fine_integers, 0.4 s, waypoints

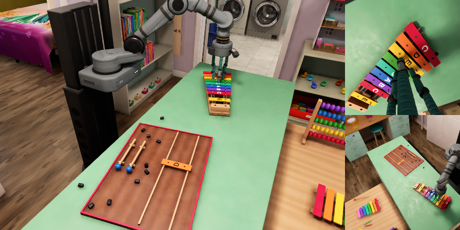R 553 306 56, 1 1 -100, -36 93 0, 43. Base. Camera 877 -885 665, -36 73 -58, 89 46 2
55344,30622,5598,-5709,30746,46,4268,0,0,0

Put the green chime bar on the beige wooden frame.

55328,30394,6589,-5714,30730,8,4664,0,-20,0
